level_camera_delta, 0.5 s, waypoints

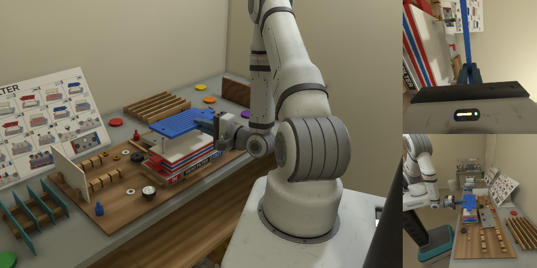R -2 529 969, -79 6 60, -3 -100 6, 9. Base. Camera 703, 1 50 86, 100 -1 0

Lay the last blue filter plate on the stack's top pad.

R497558498495499491491 B500500500
